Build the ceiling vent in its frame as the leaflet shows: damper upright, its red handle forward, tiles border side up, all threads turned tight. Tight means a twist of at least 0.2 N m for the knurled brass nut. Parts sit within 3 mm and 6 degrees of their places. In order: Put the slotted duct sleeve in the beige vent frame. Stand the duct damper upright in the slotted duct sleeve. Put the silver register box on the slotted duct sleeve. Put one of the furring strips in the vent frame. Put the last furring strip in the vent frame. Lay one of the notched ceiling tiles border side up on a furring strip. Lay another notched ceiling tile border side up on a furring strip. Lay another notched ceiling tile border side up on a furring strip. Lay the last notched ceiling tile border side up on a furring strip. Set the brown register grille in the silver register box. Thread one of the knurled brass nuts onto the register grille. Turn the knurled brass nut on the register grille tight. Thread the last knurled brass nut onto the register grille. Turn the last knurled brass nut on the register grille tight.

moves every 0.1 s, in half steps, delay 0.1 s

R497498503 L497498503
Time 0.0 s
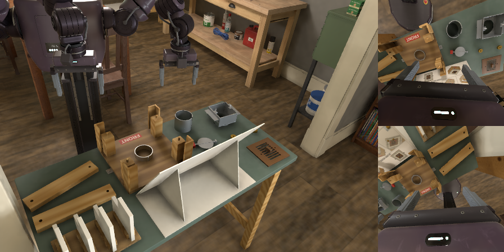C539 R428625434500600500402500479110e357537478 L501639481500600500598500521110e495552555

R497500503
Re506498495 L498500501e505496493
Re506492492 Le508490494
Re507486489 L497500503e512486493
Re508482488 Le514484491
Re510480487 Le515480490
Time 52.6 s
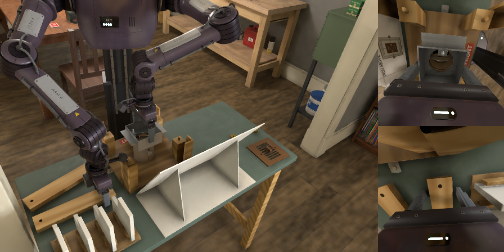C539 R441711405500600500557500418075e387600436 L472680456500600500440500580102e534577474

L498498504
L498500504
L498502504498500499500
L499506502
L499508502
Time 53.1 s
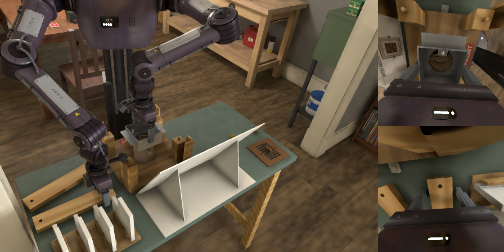C539 R441711405500600500557500418075e387600436 L471681456500600499440501580102e534577474

L501498503
L500496504
hold
hold
hold
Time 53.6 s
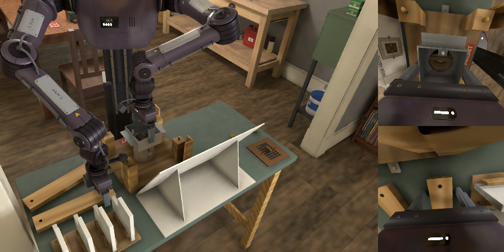C539 R441711405500600501557500418075e388600436 L471681456500600500440500580102e534577474

hold
L501494503
L501494503500502500500
L501494503
hold
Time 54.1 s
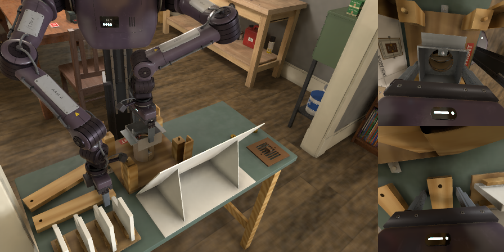C539 R441711405500600500557500418075e387600436 L471680457500600500441500581102e534577474

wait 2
L499500502
L499502502502498501500
L501504503
L501506503
L501508503
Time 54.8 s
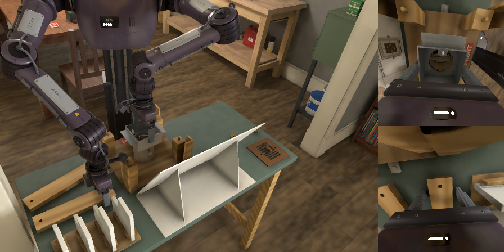C539 R441711405500600500557500418075e387600436 L471681456500600500440500580102e534577474

L501498503
hold
L500498500
hold
hold
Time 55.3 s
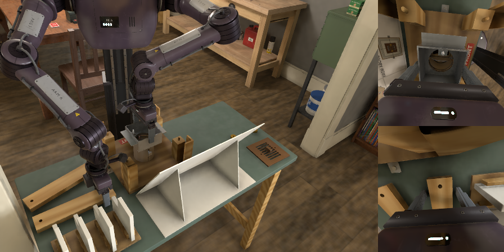C539 R441711405500600501557500418075e388600436 L472681456500600500440499580102e534577474

hold
L498494504
L498494504498500499500
hold
L501496503
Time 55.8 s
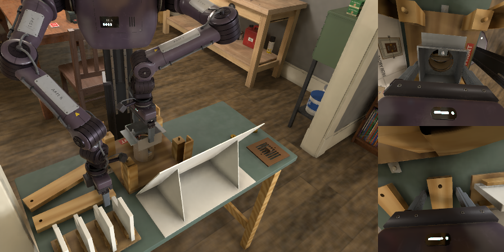C539 R441711405500600500557500418075e387600436 L471680457500600500440500580102e534577474

hold
hold
hold
L499500502499500502500
L499502502
L501504503
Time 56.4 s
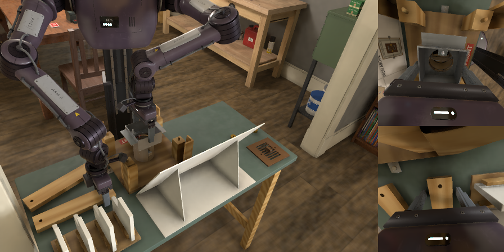C539 R441711405500600500557500418075e387600436 L471681457499600500440500580102e535577474

L502506501
L501510503
L499494502
hold
hold
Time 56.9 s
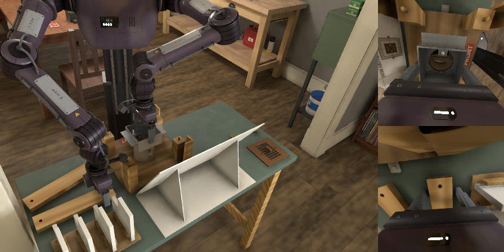C539 R441711405500600501557500418075e388600436 L471681456499600499440500580102e535578474

hold
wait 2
L499500502
L499502502
L501502503
L501502503
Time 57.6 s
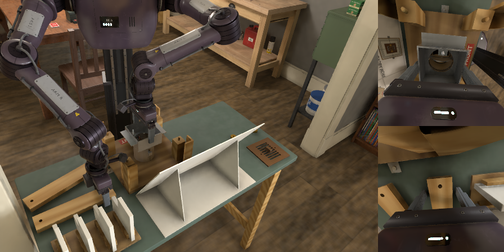C539 R441711405500600500557500418075e387600436 L471681456499600500440500580102e535578474

L499504502
L499504502
L499504502
L499504502
L498504504
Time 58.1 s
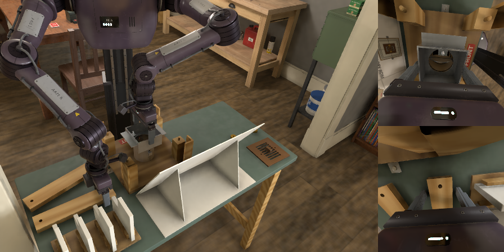C539 R441711405500600500557500418075e387600436 L471683456499600500440500580102e534579474

L500504504
L501502503
L501504503
hold
hold
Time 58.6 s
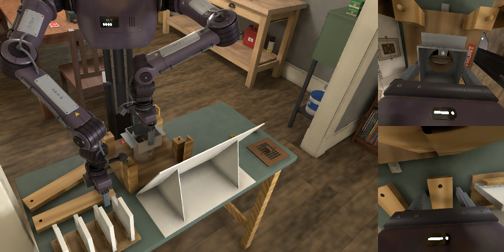C539 R441711405500600500557500418075e388600436 L471684456500600499440500580102e534579474

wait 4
L503502504
L504502502
L502504501502500501500
L500504500
L499504502
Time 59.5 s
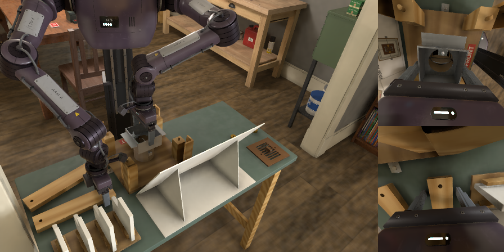C539 R441711405500600500557500418075e388600436 L471684456499600500440500580102e534579474

L498502504
L496502503
L498504504
L497504505
L497502507
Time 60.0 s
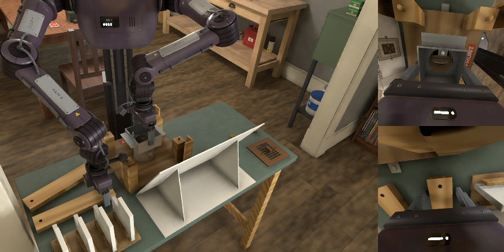C539 R441711405500600500557500418075e388600436 L471684456500600500440500580102e534579474

L498502508
L501502507
L502504505
L504504506
L506504505
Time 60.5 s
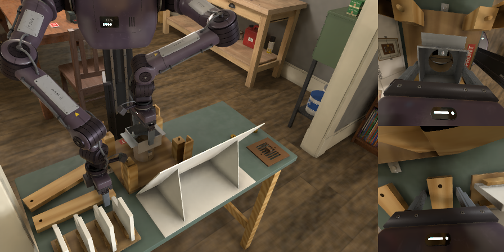C539 R441711405500600500557500418075e387600436 L471684457500600499440500580102e534579474

L507504503
L508504502
L504504500
L504504500
L504504497
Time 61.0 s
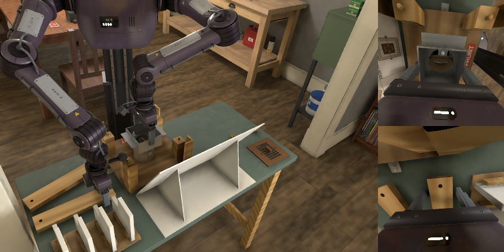C539 R441711405500600500557500418075e388600436 L472684457499600500440500580102e535579474

L502504496
L499504497
L496502498
L496502500
L495502502
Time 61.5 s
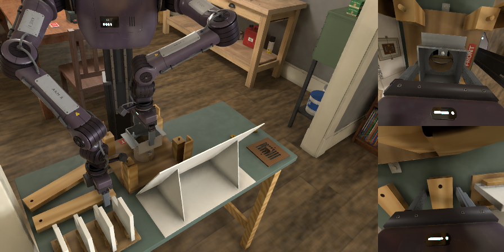C539 R441711405500600500557500418075e388600436 L472684456500600500440500580102e534579474

L493502506
L490502507
L494502508
L496502509
L495502511
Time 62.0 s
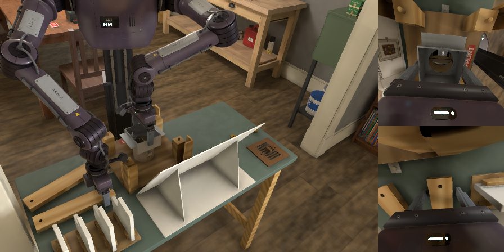C539 R441711405500600500557500418075e388600436 L471684456500600499440500580102e533580473

L498504510
L499504513
L499502513
L500502513
L499504515
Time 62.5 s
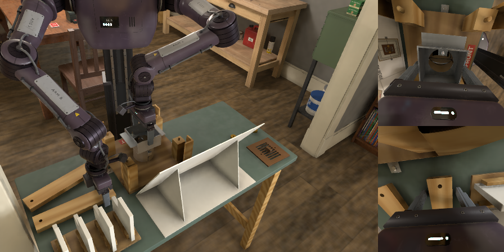C539 R441711405500600501557500418075e387600436 L471684457500600499440501580102e534580474

L502504514
L502504514
L504504515
L505504513
L506504511
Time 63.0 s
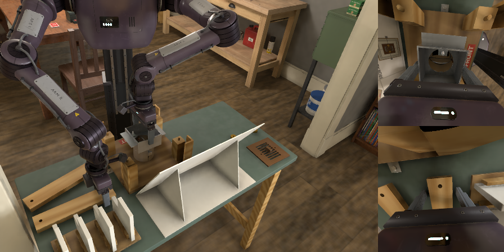C539 R441711405500600501557500418075e387600436 L471684457499600498440501580102e535580474

L507504510
L508504511
L509506509
L508506506
L509504504
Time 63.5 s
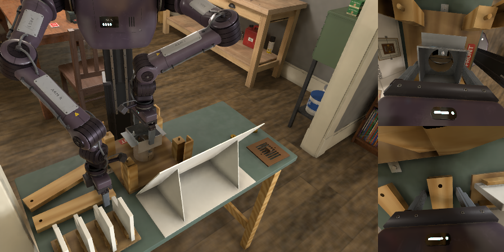C539 R441711405500600500557500418075e387600436 L472684457498600498441500580102e536579475

L511504505
L510504502
L507506499
hold
L507504499
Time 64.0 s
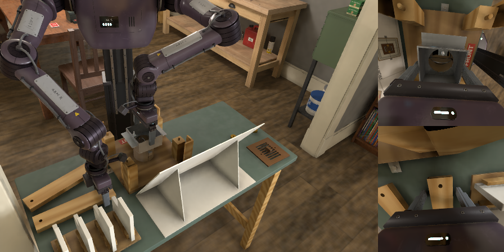C539 R441711405500600500557500418075e388600436 L472684457498600500441499580102e535579475

L505504498
L504504495
L503504495
L499502497
L497502501
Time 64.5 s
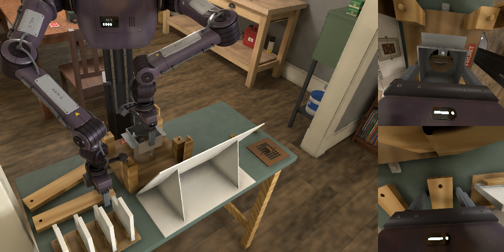C539 R441711405500600500557500418075e388600436 L472684456499600501440499580102e534579474

L496504500
L494502499
L493502501
L496502503
L498502504
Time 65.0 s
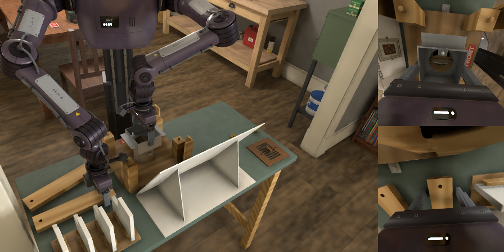C539 R441711405500600500557500418075e388600436 L471684456500600500440500580102e533580473

hold
L501502503500498500500
hold
L498504504
L497504505
L495502506
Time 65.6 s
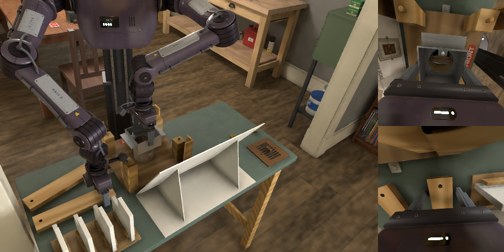C539 R441711405500600500557500418075e388600436 L471684456500600499440500580102e534580474

L494502508
L495504511
L495502511
L497502512
hold
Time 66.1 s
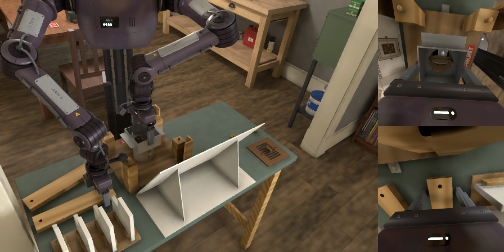C539 R441711405500600500557500418075e388600436 L471684456500600499439501579102e533580473

L497504512
L499504513
L500502513
L499504515504500502500
L500504513
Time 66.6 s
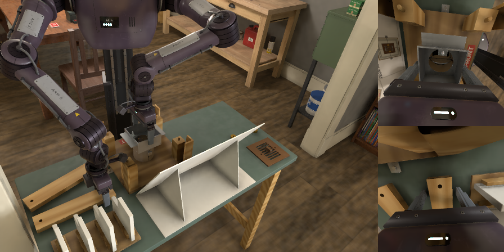C539 R441711405500600500557500418075e387600436 L471684457500600498439502579102e534580474

L502504514
L505504513
hold
L506504511
L508504511
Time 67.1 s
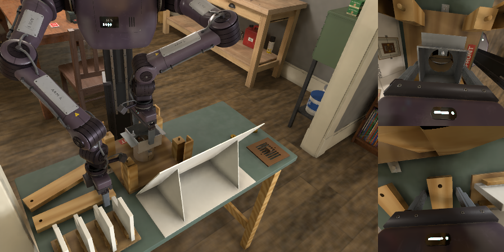C539 R441711405500600500557500418075e387600436 L471684457499600498439501580102e535580474

hold
L507504508
L508506506
L509504504
L507504503
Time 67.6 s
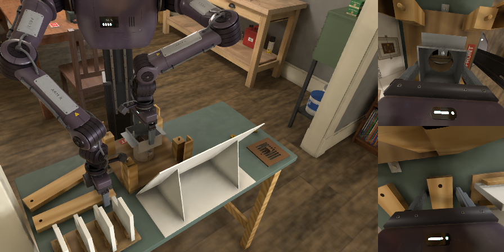C539 R441711405500600500557500418075e387600436 L472684457498600499439500580102e536580475

L506504501
hold
L502504501
hold
L501504503
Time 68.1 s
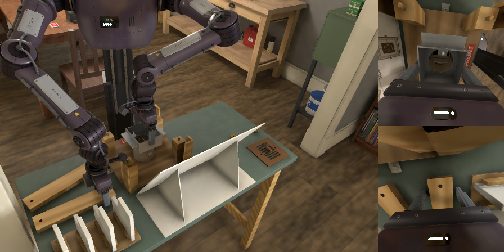C539 R441711405500600500557500418075e388600436 L472684457499600500439500579102e535580474

L501504503
L502504501500504500500
hold
L501502503
hold
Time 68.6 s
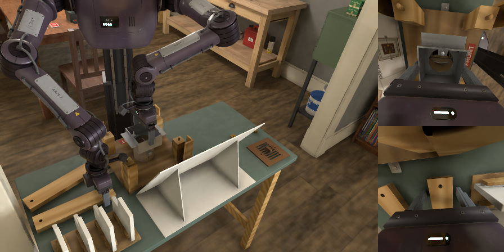C539 R441711405500600500557500418075e388600436 L472684457500600500441500580102e534580474

hold
hold
L499504502502498501500
L497504501502494501500
L499502502502492501500
L499502502502494501500
